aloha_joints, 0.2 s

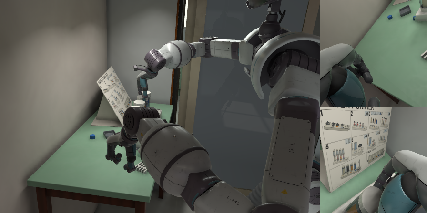R joints 101 62 -90 122 49 -103 118, 632 -340 201, 1 1 -100, 50 -86 0, 37, tips 21 19 153, 21 96 154, 9 56 79. L joints 36 60 -24 129 55 -67 15, 563 251 133, 0 0 -100, -85 53 0, 18, tips 24 -31 133, 25 -86 136, 9 -54 93. Torso joints 497. Base. Camera 315 1028 663, 15 -93 -34, -98 -18 6
[0.629, 1.054, -0.416, 2.250, 0.954, -1.168, 0.259, 0.15, 0.024, -0.031, 0.133, 0.025, -0.086, 0.136, 0.009, -0.054, 0.093, 1.766, 1.087, -1.563, 2.136, 0.864, -1.806, 2.055, 0.31, 0.021, 0.019, 0.153, 0.021, 0.096, 0.154, 0.009, 0.056, 0.079, 0.497, 0.000, 0.000, 0.000]

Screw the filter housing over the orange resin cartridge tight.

[0.626, 1.053, -0.419, 2.248, 0.952, -1.167, 0.257, 0.15, 0.024, -0.031, 0.133, 0.025, -0.085, 0.135, 0.009, -0.054, 0.093, 1.777, 1.208, -1.594, 2.198, 0.780, -1.488, 1.660, 0.35, 0.022, 0.015, 0.153, 0.021, 0.099, 0.155, 0.009, 0.055, 0.080, 0.498, 0.000, 0.000, 0.000]
